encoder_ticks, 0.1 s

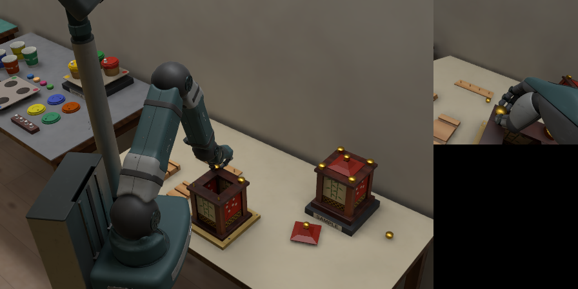R joints -79 44 116 -23 36, 133 560 187, -31 25 -92, 62 78 0, 16, tips 16 31 124, 24 63 125, 5 62 123. Torso joints 753. Base. Camera 481 -890 1361, -19 79 -59, 98 18 -7
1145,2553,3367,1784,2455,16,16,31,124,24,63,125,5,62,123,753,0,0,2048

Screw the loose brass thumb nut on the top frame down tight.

1145,2552,3365,1785,2460,1,18,48,118,23,56,122,5,56,121,753,0,0,2048
